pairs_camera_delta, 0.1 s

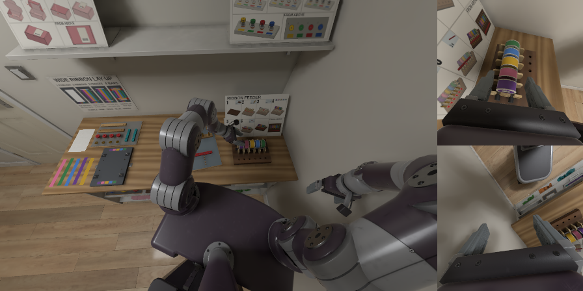R 418 197 583, 0 51 86, -93 -31 18, 94. L 144 -39 920, 76 30 58, 6 85 -52, 66. Base. Head 21 59. Camera 910, 0 -51 -86

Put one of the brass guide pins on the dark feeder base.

R: position x=+0 y=+0 z=+0 | L: position x=-10 y=-7 z=+2 rotation rx=-0.1 ry=-0.8 rz=-1.3 grip=-40 | base forward=+0 left=+0 turn_left=+0.0
